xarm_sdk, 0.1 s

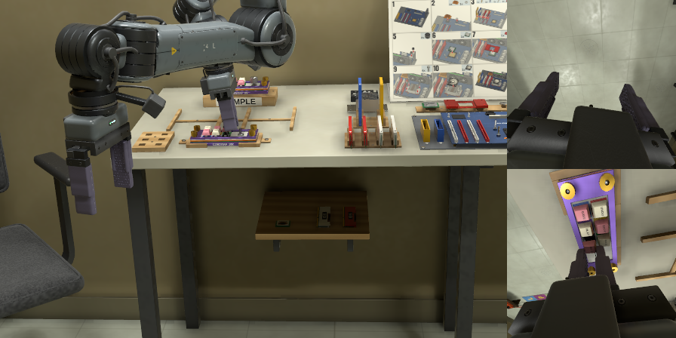R 273 -75 48, -14 -4 -99, 27 -96 0, 16. L 166 627 169, 0 0 -100, 0 -100 0, 94. Base. Camera -470 1595 616, 36 -87 -35, -93 -37 -5
right.set_servo_cartesian([273.2, -75.0, 48.3, 179.8, 8.3, 15.6])
right.set_gripper_position(144)
left.set_servo_cartesian([166.0, 626.9, 168.9, -180.0, 0.0, 0.0])
left.set_gripper_position(850)
base.move(0.0, 0.0, 0.0)

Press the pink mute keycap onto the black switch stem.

right.set_servo_cartesian([274.1, -74.8, 43.3, 179.8, 8.2, 15.6])
right.set_gripper_position(102)
left.set_servo_cartesian([166.1, 626.9, 168.9, -180.0, 0.0, 0.0])
base.move(-0.1, 0.0, 0.0)
